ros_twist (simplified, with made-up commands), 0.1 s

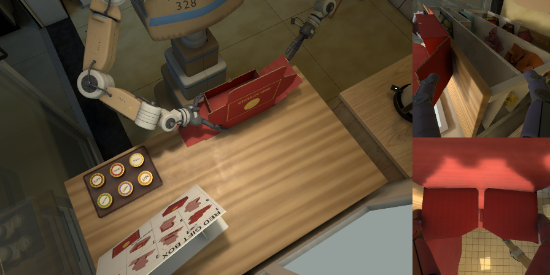R 401 -113 840, 1 85 -53, -100 1 1, 126, tips 0 -88 137, 0 85 139. L 309 322 812, 29 -80 -53, -18 50 -85, 126, tips 0 73 146, 0 -73 147. Base. Camera 801 -361 1808, -31 16 -94, 48 88 -1

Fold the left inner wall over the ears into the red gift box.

right_twist: {linear: {x: 0.000, y: 0.000, z: 0.000}, angular: {x: 0.00, y: 0.00, z: 0.00}}
right_gripper: {position: 0.126}
right_thumb: {thumb_x: 0.000, thumb_y: 0.000, thumb_z: 0.000}
right_index: {index_x: 0.000, index_y: 0.000, index_z: 0.000}
left_twist: {linear: {x: 0.000, y: -0.007, z: -0.010}, angular: {x: 0.00, y: 0.00, z: 0.00}}
left_gripper: {position: 0.126}
left_thumb: {thumb_x: 0.000, thumb_y: -0.027, thumb_z: -0.008}
left_index: {index_x: 0.000, index_y: 0.025, index_z: -0.003}
cmd_vel: {linear: {x: 0.000, y: 0.000}, angular: {z: 0.00}}
